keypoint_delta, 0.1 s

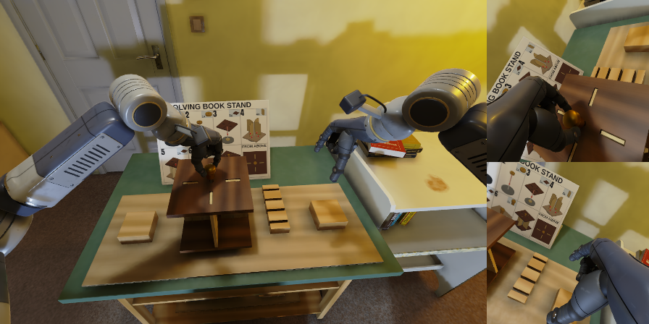R 191 323 389, -26 97 -2, -8 0 100, 61, tips 14 -5 124, 15 98 125, 6 43 74, -10 40 66, -22 39 59. L -84 353 398, 0 100 0, -59 0 -81, 13, tips 15 -27 124, 15 -67 125, 6 -45 65, -10 -41 58, -21 -41 53. Base. Camera 606, 0 64 77, 100 0 0

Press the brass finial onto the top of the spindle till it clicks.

R500500500500500504500500495t500500500i500500500m500500500r500500500l500500500 L499507500509499511493499490t501493498i501506499m500500500r500500500l501500500 B500500500
